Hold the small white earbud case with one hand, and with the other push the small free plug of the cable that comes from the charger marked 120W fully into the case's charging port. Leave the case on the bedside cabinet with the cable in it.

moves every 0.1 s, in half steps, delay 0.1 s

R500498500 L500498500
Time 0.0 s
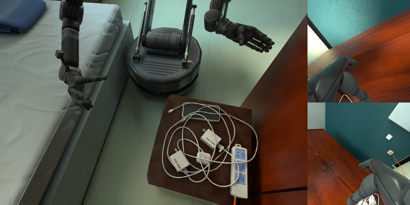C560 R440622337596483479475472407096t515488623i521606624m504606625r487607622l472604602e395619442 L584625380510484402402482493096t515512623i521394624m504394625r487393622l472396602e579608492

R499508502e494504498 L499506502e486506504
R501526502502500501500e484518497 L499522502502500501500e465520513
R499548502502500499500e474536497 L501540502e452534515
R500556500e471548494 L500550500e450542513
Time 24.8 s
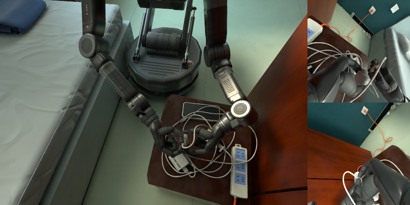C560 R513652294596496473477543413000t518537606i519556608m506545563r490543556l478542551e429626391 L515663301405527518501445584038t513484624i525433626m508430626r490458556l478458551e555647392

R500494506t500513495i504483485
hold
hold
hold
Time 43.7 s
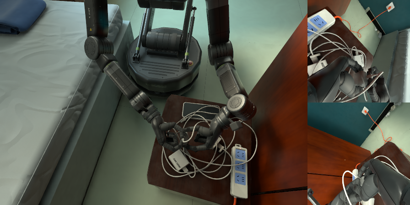C560 R514656300596496473477540412000t520537606i519556609m506545563r490543556l478542551e430633397 L515663303404527510487430570035t502483623i527436627m507429627r490457556l478458551e560648394

R501494498 L498496499494500500500
R500494500 L498496501496500501500
R500492500
L499496504498500499500
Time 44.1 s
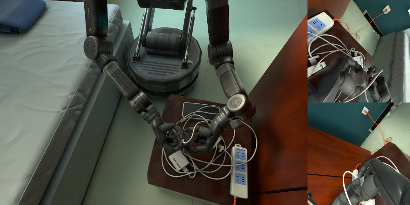C560 R514656299596496473477541412000t520537606i519556609m506545563r490543556l478542551e430632396 L516663302404527509488433573036t505483624i528435627m507429627r490457556l478458551e560648395

hold
hold
hold
R499496504t499509496i501491495
R501498504t501500500i500499500
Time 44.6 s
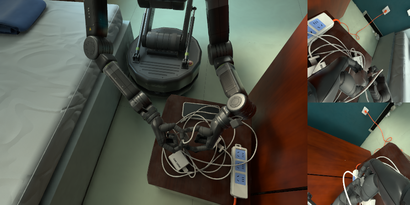C560 R514655299596496473477541412000t520537606i519556609m506545563r490543556l478542551e430632396 L516663302404527508488434574036t506484624i528435627m507430627r490457556l478458551e560649395

Rt500499500i500501500 L498498501
Rt500498500i500502500
Rt499498500i500503500
R499496504t500497500i500503500
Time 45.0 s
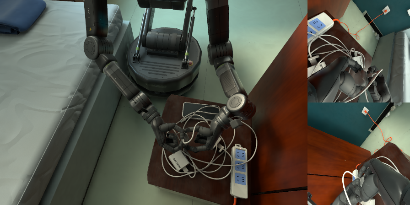C560 R514656299596496473477541412001t520535606i519558609m506545563r490543556l478542551e430632396 L516663302404527508488433574036t506484624i528435627m507430627r490457556l478458551e560649395

R493496504t498491500i499509499m500499504r500498503l500499503
R484496506t498489501i499509499m500500506r500499503
R472496511t498493501m500500506r500498507l501498506
R461496514t498499500m500500506l500499504
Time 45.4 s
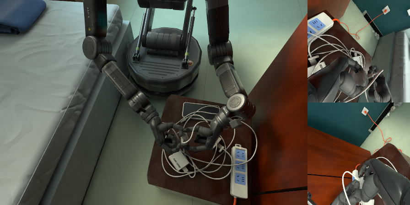C560 R512656299596496473477541412015t519526607i518567608m506544568r490542559l478541553e428632397 L515663302404527508488434574036t506484624i528435627m507430627r490457556l478458551e559649395

R450490515m500499505r500500504l500500503 L502498501497504495500
R443484517r500500502l500500502 L504498499495506490500
R434474520m500500502r500500502 L507496496490510483500
R427462522 L509496492488514476500
